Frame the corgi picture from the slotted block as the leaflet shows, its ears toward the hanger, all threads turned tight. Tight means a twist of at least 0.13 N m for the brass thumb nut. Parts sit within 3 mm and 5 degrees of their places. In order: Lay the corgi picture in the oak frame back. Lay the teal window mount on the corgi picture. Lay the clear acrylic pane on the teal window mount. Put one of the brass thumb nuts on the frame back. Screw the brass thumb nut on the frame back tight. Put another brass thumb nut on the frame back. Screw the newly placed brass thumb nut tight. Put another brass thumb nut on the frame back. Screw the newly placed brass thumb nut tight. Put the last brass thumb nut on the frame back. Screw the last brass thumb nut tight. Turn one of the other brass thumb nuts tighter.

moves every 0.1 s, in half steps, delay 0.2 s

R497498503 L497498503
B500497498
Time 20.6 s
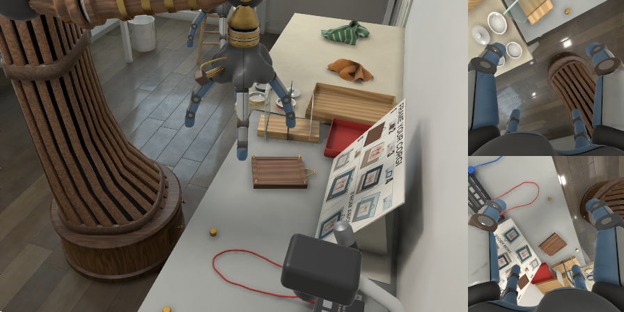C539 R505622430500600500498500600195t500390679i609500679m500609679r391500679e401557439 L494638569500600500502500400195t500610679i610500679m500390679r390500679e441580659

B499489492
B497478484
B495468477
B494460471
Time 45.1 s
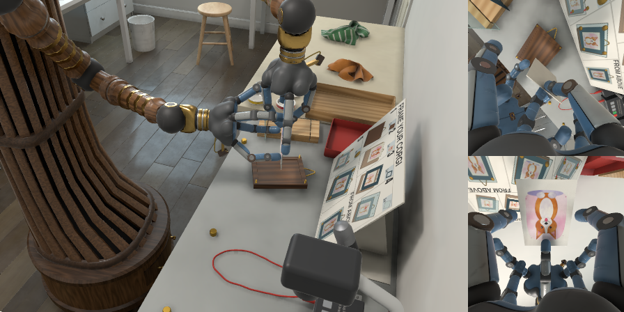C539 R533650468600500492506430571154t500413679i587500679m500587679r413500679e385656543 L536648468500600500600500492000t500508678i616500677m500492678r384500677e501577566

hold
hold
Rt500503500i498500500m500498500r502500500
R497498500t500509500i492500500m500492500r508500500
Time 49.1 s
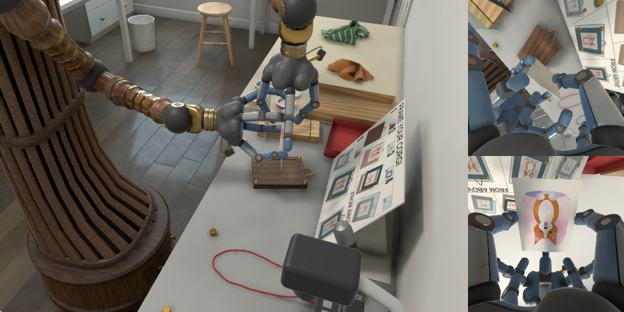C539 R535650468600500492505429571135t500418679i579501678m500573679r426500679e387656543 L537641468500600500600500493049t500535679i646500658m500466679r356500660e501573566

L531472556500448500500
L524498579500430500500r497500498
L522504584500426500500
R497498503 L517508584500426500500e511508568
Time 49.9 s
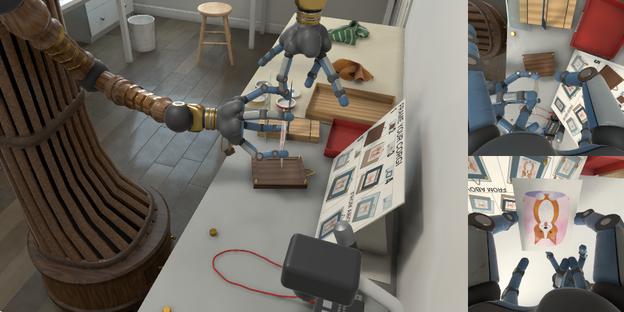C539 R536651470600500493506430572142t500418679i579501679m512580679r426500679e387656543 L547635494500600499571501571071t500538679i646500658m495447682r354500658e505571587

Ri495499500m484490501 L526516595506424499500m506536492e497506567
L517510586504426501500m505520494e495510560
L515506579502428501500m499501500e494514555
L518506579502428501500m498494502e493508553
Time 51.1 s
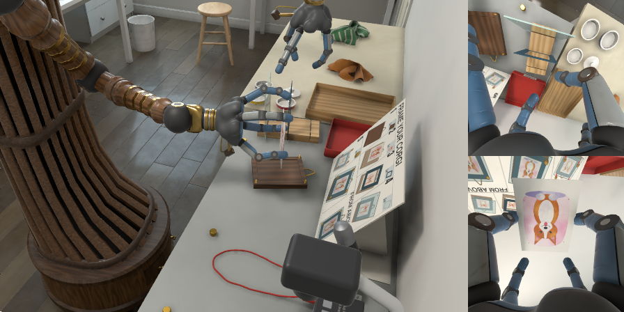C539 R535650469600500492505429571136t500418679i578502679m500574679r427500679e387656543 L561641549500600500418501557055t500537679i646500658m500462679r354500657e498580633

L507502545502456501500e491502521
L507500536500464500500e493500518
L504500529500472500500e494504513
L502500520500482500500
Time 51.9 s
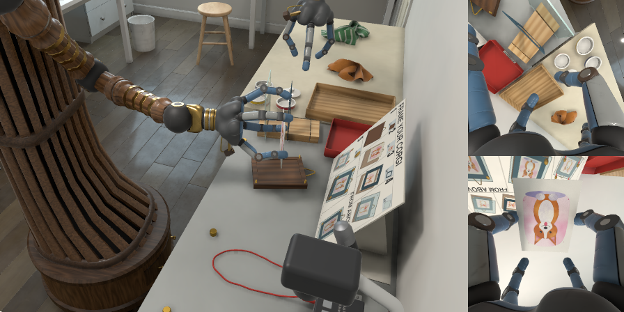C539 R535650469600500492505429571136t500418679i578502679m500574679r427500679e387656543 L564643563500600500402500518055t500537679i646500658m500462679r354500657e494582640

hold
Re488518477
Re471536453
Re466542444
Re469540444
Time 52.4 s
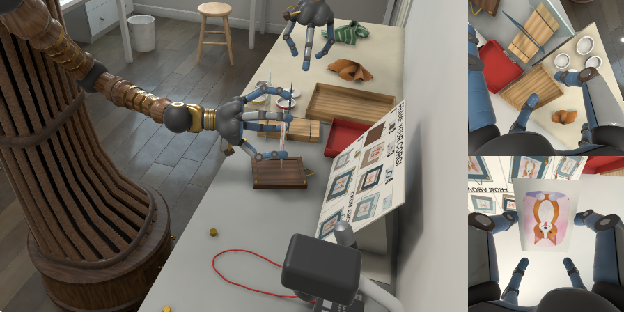C539 R535650469600500492506429571136t500418679i578502679m500574679r427500679e383660538 L564643563500600500402500519055t500537679i646500658m500462679r354500657e494582640

Re471536443
Re474532443
Re477528443
Re480526445
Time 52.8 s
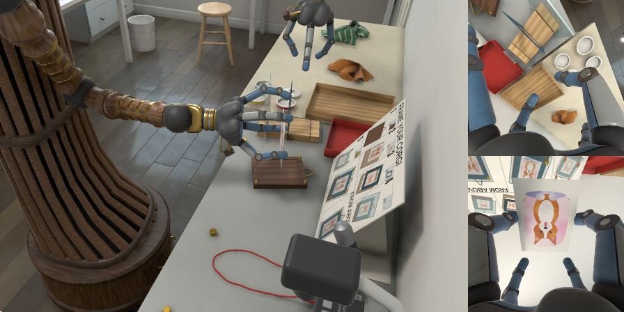C539 R535650469600500492505429571136t500418679i578502679m500574679r427500679e378666530 L564643563500600500402500519055t500537679i646500658m500462679r354500657e494582640

Re483524448
Re485520449
Re486518450
Re488516451
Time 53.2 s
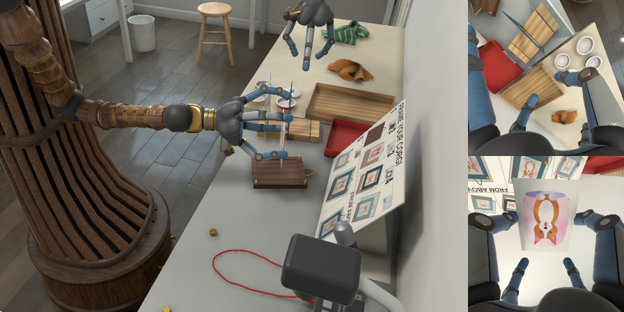C539 R535650469600500492505429571136t500418679i578502679m500574679r427500679e372672516 L564643563500600500402500519055t500537679i646500658m500462679r354500657e494582640

Re491514454
Re493512455
Re493512458
Re496510461
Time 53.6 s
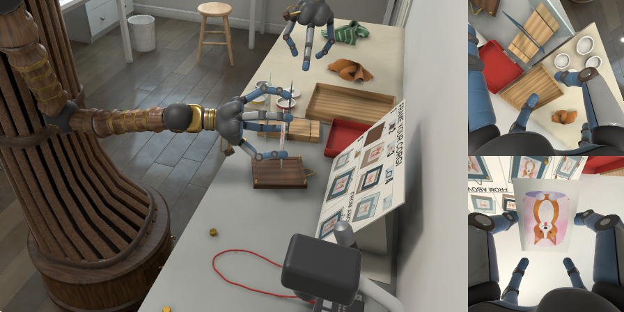C539 R535650469600500492505429571136t500418679i578502679m500574679r427500679e369675506 L564643563500600500402500519055t500537679i646500658m500462679r354500657e494582640

hold
hold
hold
R496508492500500510500
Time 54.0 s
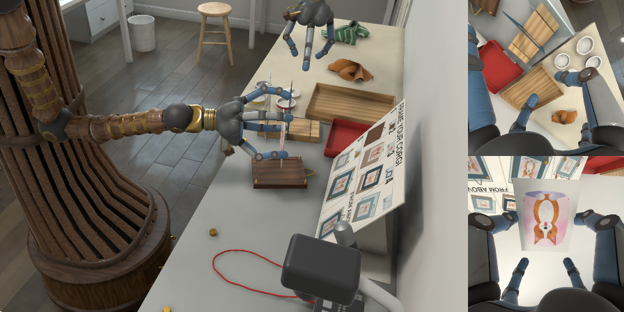C539 R535650469600500492505429571136t500418679i578502679m500574679r427500679e368676502 L564643563500600500402500519055t500537679i646500658m500462679r354500657e494582640

R498518483501500521500
R501526473502498532500
R502530468501498540500
R500526474501500534500
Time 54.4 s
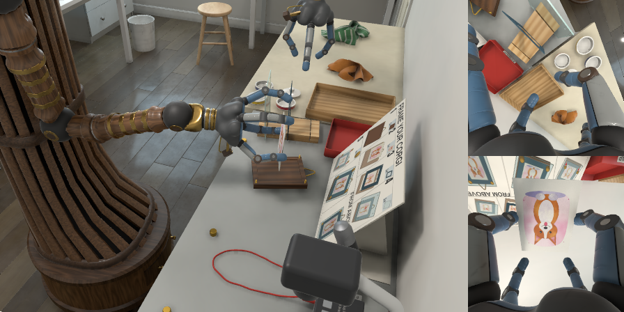C539 R536653467599510492513430570136t500418679i578502679m500574679r427500679e371677501 L564643563500600500402500519055t500537679i646500658m500462679r354500657e494582640

R500518487501500524500
R501512496502498520500
R499512494500498518500
R501516493500498518500e519500371
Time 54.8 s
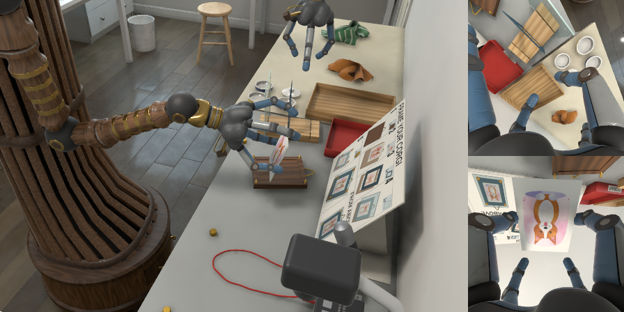C539 R537659463595531493527434570136t500418679i578502679m500573679r427500679e376678491 L564643563500600500402500519055t500537679i646500658m500462679r354500657e494582640

R501518496502498520500
R504518501501498524500
R511514512500498526500
R514512514500498526500
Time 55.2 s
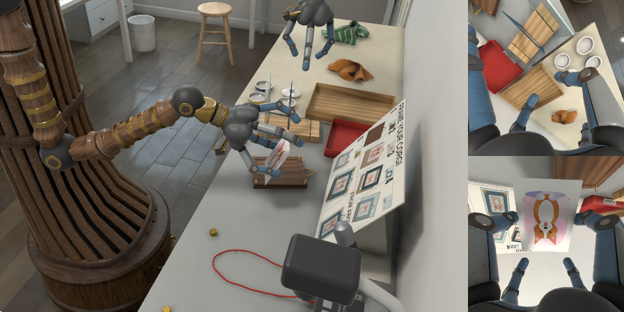C539 R537664462589546494537438570136t500418679i578502679m500574679r427500679e383677460 L564643563500600500402500519055t500537679i646500658m500462679r354500657e494582640

R516514515501496527500
R519520521503496534500
R524524525503496541500
R525528526502496545500
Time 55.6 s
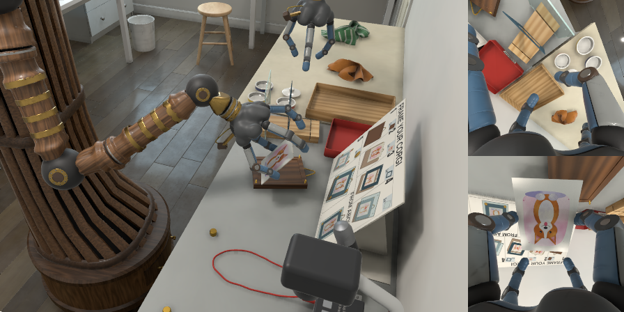C539 R541668465578563495548447570136t500418679i578502679m500574679r427500679e399669440 L564643563500600500402500519055t500537679i646500658m500462679r354500657e494582640

R527530527503496547500
R525526526503496544500
R522522523503496541500
R519524521502496535500
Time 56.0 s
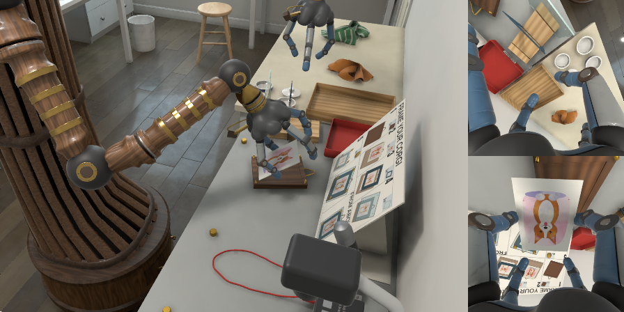C539 R546676471553585497561464570136t500418679i578502679m500573679r427500679e424654433 L564643563500600500402500519055t500537679i646500658m500462679r354500657e494582641

R515528517504496529500
R510530510504498521500
R505532504501498511500
R499524502
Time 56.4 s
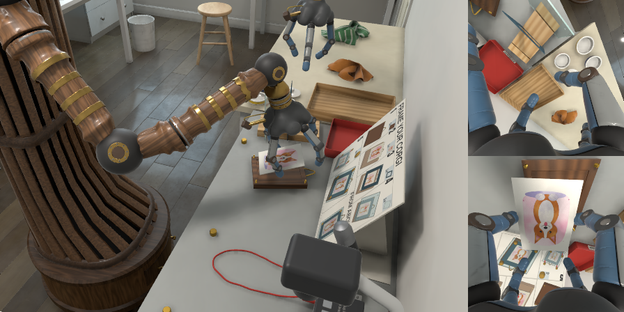C539 R549682475532595500567478571136t500418679i578502679m500573679r427500679e436646434 L564643563500600500402500519055t500537679i646500658m500462679r354500657e494582641

hold
hold
R497502507499500494500
R497506516499498492500e492508501
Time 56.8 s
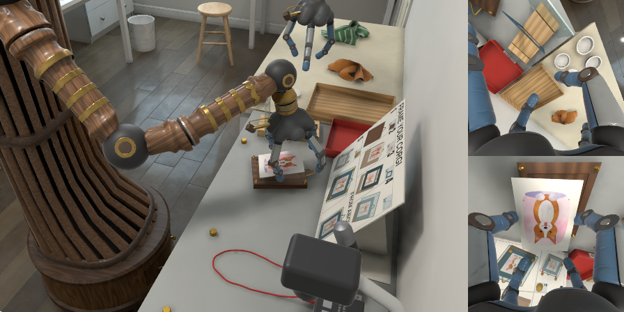C539 R550686476527596500567481572136t500418679i578502679m500573679r427500679e438645436 L564643563500600500402500519055t500537679i646500658m500462679r354500657e494582641

R495506519500496490500e489510501
R496506517500496490500e487512503
R496510515499496492500
R495514509499498494500
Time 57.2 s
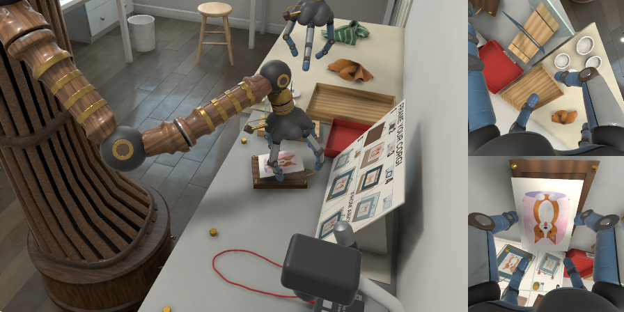C539 R550688480532595501565477573136t500418679i578502679m500573679r427500679e435648436 L564643563500600500402500519055t500537679i646500658m500462679r354500657e494582641

R496516505
R496514502
R496508499
R494502498
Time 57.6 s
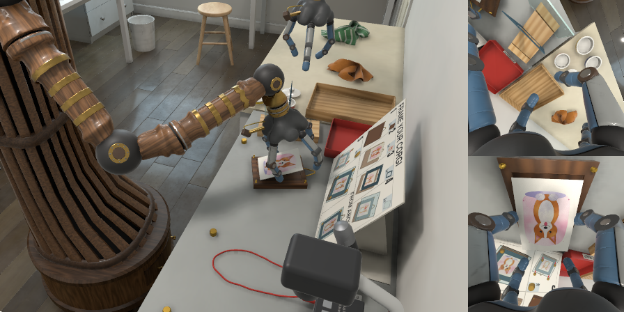C539 R549691482535594501563476574136t500418679i578502679m500573679r427500679e433650437 L564643563500600500402500519055t500537679i646500658m500462679r354500657e494582641

R493498499
R493498499t500502500i498497500
Rt500501500i499499500
Rt500499500i501500500m500501500r499500500
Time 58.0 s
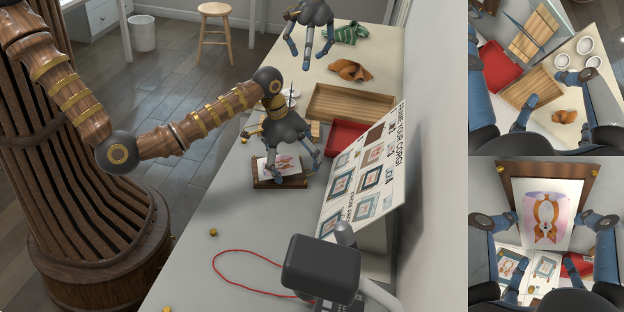C539 R549692482535594501563476574136t500418679i578502679m500573679r427500679e432651437 L564643563500600500402500519055t500537679i646500658m500462679r354500657e494582641

Rt500499500i501500500m500502500r498500500
Rt500498500i502500500m500503500r497500500
Rt500497500i503499500m500503500r497500500
Rt500494500i506499500m500508500r493500500
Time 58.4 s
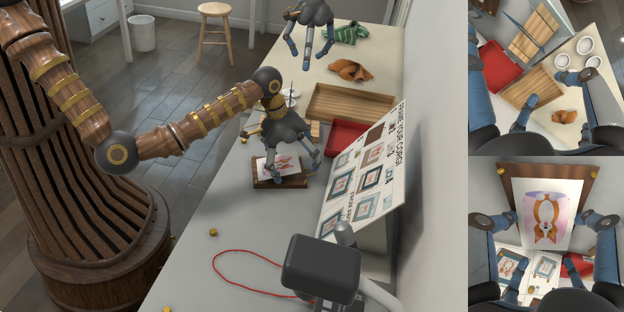C539 R549692481535594501563476574138t500417679i580503679m500575679r426500679e432651437 L564643563500600500402500519055t500537679i646500658m500462679r354500657e494582641

Rt500493500i508498500m500510500r490500500
Ri508497500
Ri507497500
Rt500502500
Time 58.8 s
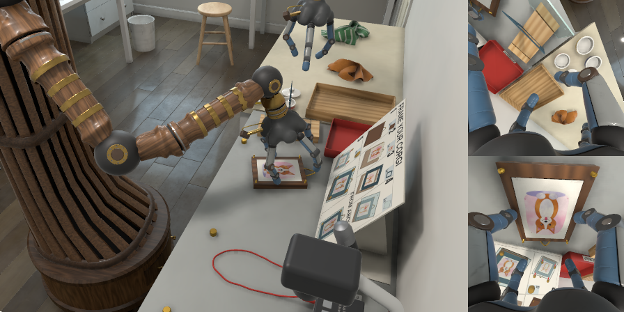C539 R549692481535594501563476574150t500412679i583502679m500582680r419500679e432650437 L564643563500600500402500519055t500537679i646500658m500462679r354500657e494582641

Rt500504500i506497500
Rt500504500i506497499
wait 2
R497478500t500494500i512497499m500507500r493500500 L487502481501500498500
R494454501501500496500t500488500i519497499m500512500r487500500 L475508461500500497500
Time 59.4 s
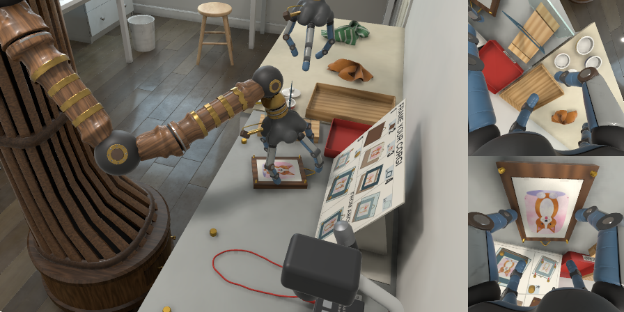C539 R549691481535594501563475574152t500414679i587500679m500585679r415500679e432650437 L564643563500600500402500519055t500537679i646500658m500462679r354500657e494582641

R485438493510510488500t500484500i516500500m500516500r484500500 L466514444499500494500
R473440483522520479500t500484499i512502500m500517499r483500499 L459518436499500494500e510518469
R465452477531526474500t500491500i505502500m500512499 L457520432501500496500e510512469
R463468475537530471500t500494501i501501501r494500500 L461520437499500494500
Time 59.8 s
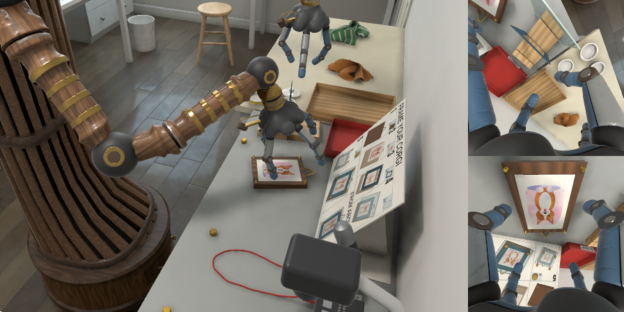C539 R546680480543590506566464566188t500396679i609499678m500603679r397500679e426654436 L558646552503600500402503519055t500537679i646500658m500462679r354500657e495585637

R462478477540530470500t500497500m500502500 L464520445
R462478477541530472500 L473520457498500499500
R461478478544528471500t500500499 L483526473498500499500
R462478477545526473500 L492526488
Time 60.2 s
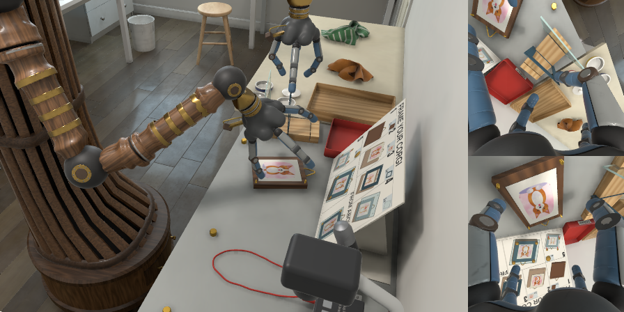C539 R539673475563575518567435537195t500390679i610500679m500610679r390500679e403669445 L551651540506600500402506518055t500537679i646500658m500462679r354500657e497588632

R462478477547522474500 L495516496
R462480477547520474500 L497504500
R462480477549518475500
R464480478550516476500
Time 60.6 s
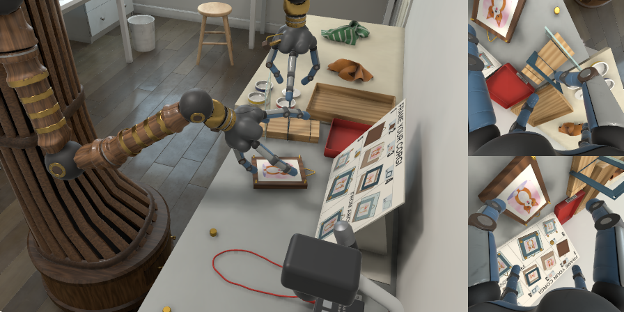C539 R532668471580553529556417499195t500390678i610500679m500610679r390500679e383678466 L550654538506600499402506519055t500537679i646500658m500462679r354500657e497591631

R466480478550512479500
R468482479548510479500
R470484480544508481500e479496560
R474486484538504485500e488494550
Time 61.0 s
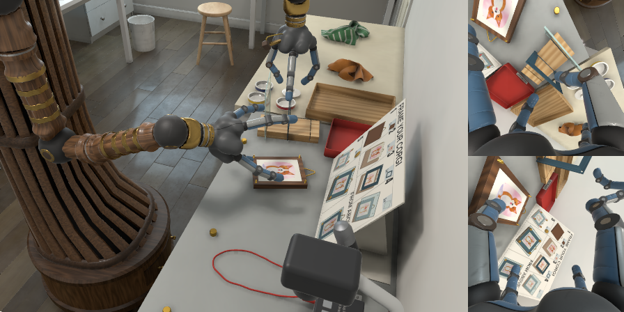C539 R525663466589528535541416463195t500390678i610500679m500610679r390500679e374679484 L550654539506600499402506518055t500537679i646500658m500462679r354500657e497591631

R479488485533502485500e493496531
R482490488529502487500e494498521
R484490492523500490500e497498513
R487492494518500494500
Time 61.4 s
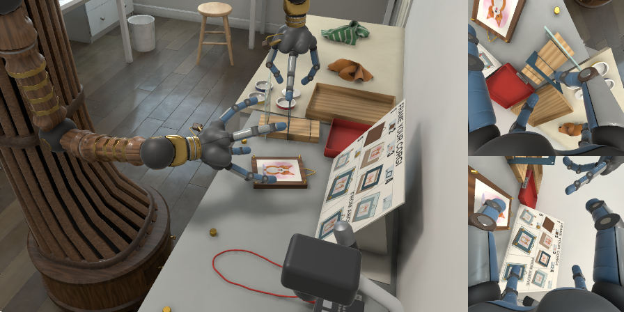C539 R520659463592509538531425442195t500390678i610500679m500610679r390500679e371678493 L550655539506600499402506518055t500537679i646500658m500462679r354500657e496591631

R491496495
hold
R498498499501500498500
hold
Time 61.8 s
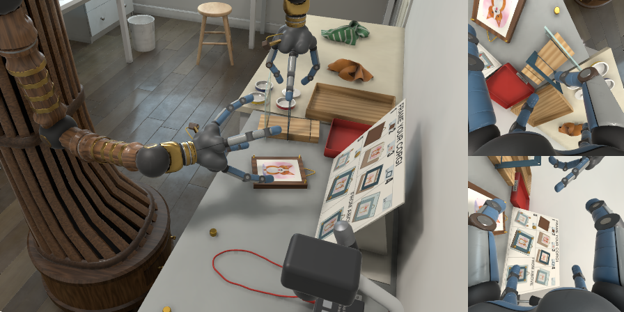C539 R519658463592504538530429436195t500390678i610500679m500610679r390500679e371678495 L550654539506600499402506518055t500537679i646500658m500462679r354500657e496590631

hold
L498512499t500497500m500503500
L497526497t500495500m500505500e499510494
L497532497t500495500m500505500e499512494
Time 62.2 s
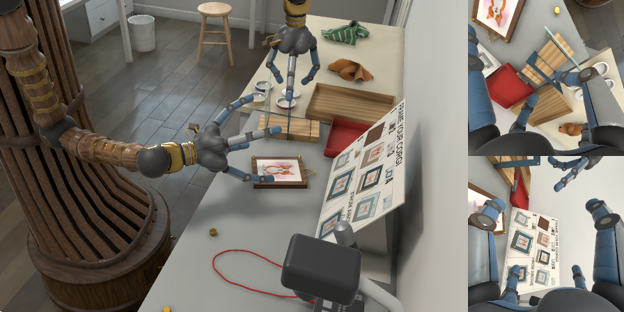C539 R519658463592503538529429435195t500390678i610500679m500610679r390500679e371678495 L550655539506600499402506518054t500537679i646500658m500463679r354500657e496591631

L498530499t500495500m500505500e499512494
L498530499t500497499i499500501m500504499r501500501
L497524500t500493497i495500504m500511496r505500504
L497514500t500498499i501500500m500503499r500500501
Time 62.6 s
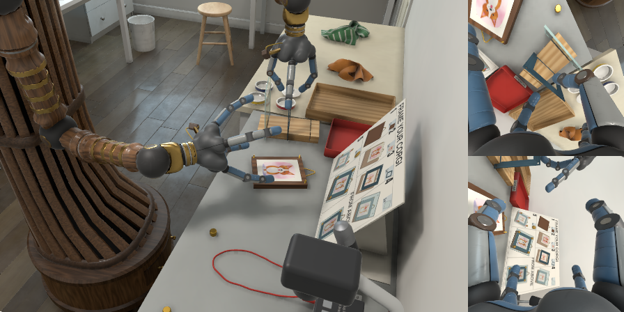C539 R519658463592503538529429435195t500390678i610500679m500610679r390500679e371678495 L550662538506600499402506518043t500531679i646500658m500468679r354500657e496593630

Lt500496498i498500502m500506497r503500502
Lt500503502i503500498m500496502r497500498
Lt500501502m500498502
Lt500499502m500500503
Lt500496500m500503501
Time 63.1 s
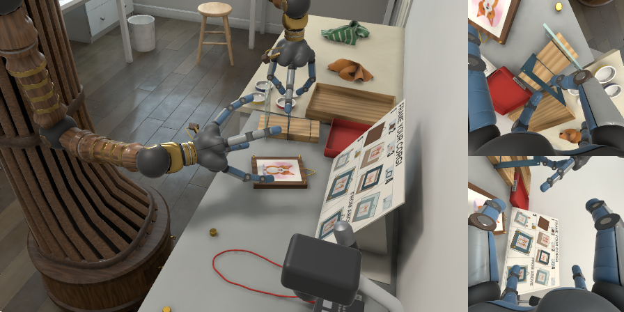C539 R519658463592503538529429435195t500390678i610500679m500610679r390500679e371678495 L550665538506600499402506518035t500528678i645500658m500473677r355500658e496595630

Lt500495500m500505500
Lt500495500m500506500
Lt500495500m500505500
Lt500495500m500506500
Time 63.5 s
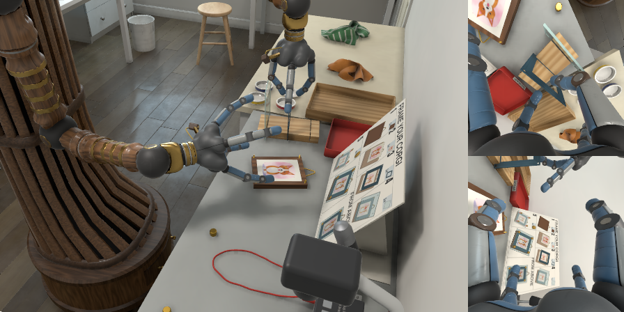C539 R519658463592503538529429435195t500390678i610500679m500610679r390500679e371678495 L550665538506600499402506518028t500524679i646500658m500476679r354500658e496595630

Lt500495500m500506500
Lt500495500m500506500
Lt500495500m500506499
Lt500495500m500506499
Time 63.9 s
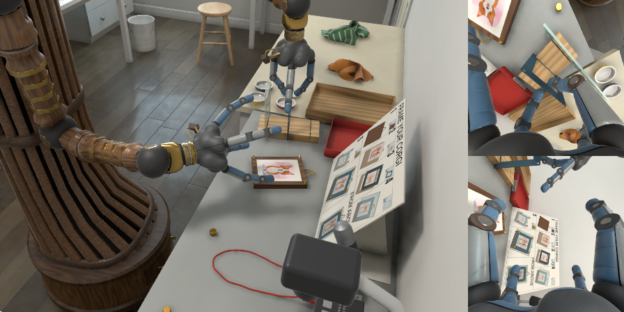C539 R519658463592503538529429435195t500390678i610500679m500610679r390500679e371678495 L550665538506600499402506518015t500517679i646500658m500483680r354500658e496595630

Lt500495500m500506500
Lt500495500m500505500
Lt500495500m500506500
Lt500496498m500506497
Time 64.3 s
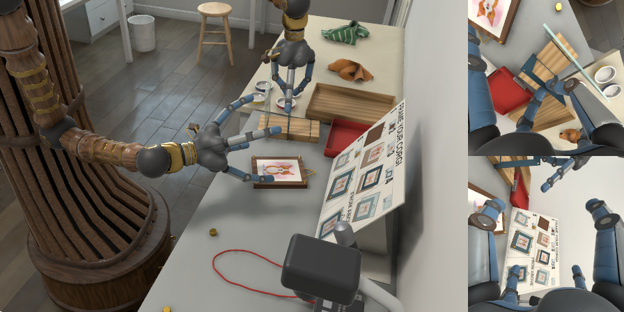C539 R519658463592503538529429435195t500390678i610500679m500610679r390500679e371678495 L550665538506600499402506518002t500511679i646500658m500489679r354500658e496595630

Lt500492494i497500503m500513491r503500503
Lt500487491i493500506m500520486r507500506
Lt500486491i492500507m500520486r510500508
Li492500506
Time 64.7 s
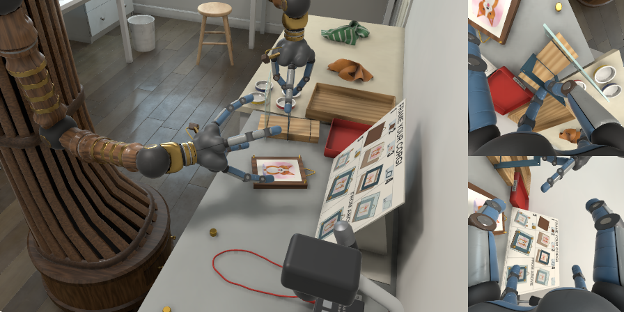C539 R519658463592503538529429435195t500390678i610500679m500610679r390500679e371678495 L550665538506600499402506518000t500509679i645500658m500492679r355500658e496595630

L498498499i492500506r508500506
L507496498502500504500i492500506r508500505
L514494496504500511500i492500505r508500505
L511490496502500510500i494500504r508500505
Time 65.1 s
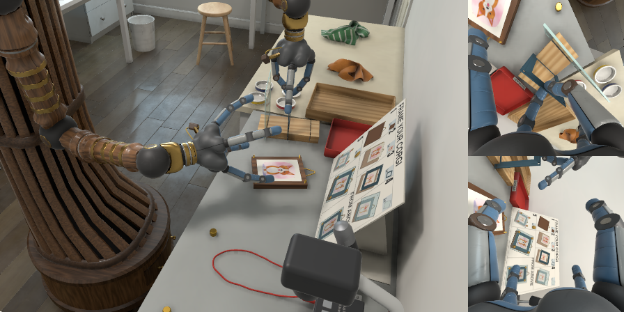C539 R519658463592503538529429435195t500390678i610500679m500610679r390500679e371678495 L550665538505600499402505519000t500508678i634500667m500492678r366500668e496595629

L503486497r508500505
L497478500i496500502r507500504
L496472502
L497466500
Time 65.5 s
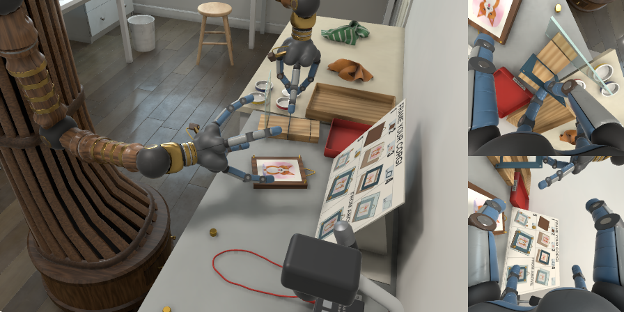C539 R519658462592503538529429435195t500390678i610500679m500610679r390500679e371678495 L552663538500600500402500519000t500508678i627500672m500492678r377500674e497593626

L498462499i496500502r502500501
L498452493500508500500e509470492
L497448485500520500500i496500502m500519488
L494460469500540500500
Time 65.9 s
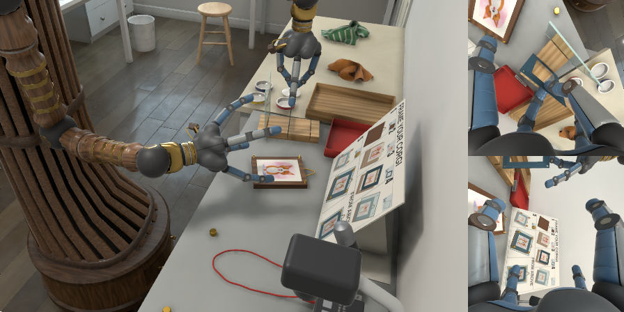C539 R519658463592503538529429435195t500390678i610500679m500610679r390500679e371678495 L552655538500600500402500519000t500508678i622500674m500492678r380500676e498589627

L493478458500556500500i497500501r501500500
L493488451500564500500e514482454
L495490449500566500500i497500501m500519487r501500500e513478456
L493490451501568498500r503500501
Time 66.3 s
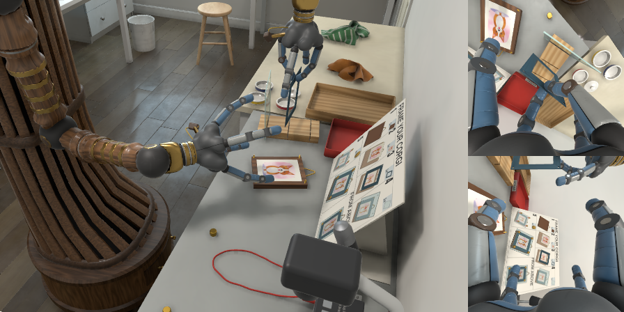C539 R519658463592503538529429435195t500390678i610500679m500610679r390500679e371678495 L552648531500600500414500551000t500508678i618500676m500492678r382500676e501584620

L492490452501568498500
L492488452500566500500
L494490454500566500500e507486457
L493490451500566500500e507484454
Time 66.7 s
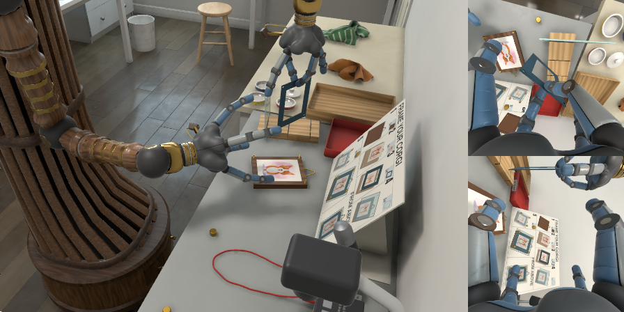C539 R519658462592503538529429435195t500390678i610500679m500610679r390500679e371678495 L551646520500600501450500587000t500508678i616500677m500492678r384500677e503581611

L493490451500566500500e505488453
L493490451500566500500e503492451
L495488452498566499500e503488456
L494490454498566499500e503488451
